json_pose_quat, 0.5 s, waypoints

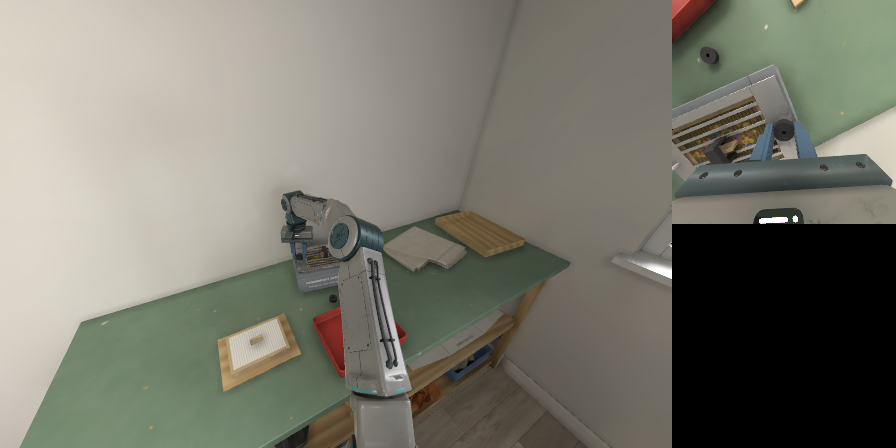R 708 -110 976, 0 0 -100, 48 88 0, 27. Base. Camera 4 107 1532, 76 -41 -50, -47 -88 0
{"arm": {"position": [0.708, -0.110, 0.976], "rotation": [0.001, -0.248, -0.969, 0.000], "gripper": 0.027}, "base": [0.000, 0.000, 0.000]}

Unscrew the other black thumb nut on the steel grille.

{"arm": {"position": [0.708, -0.110, 0.977], "rotation": [0.000, 0.329, -0.944, 0.000], "gripper": 0.017}}
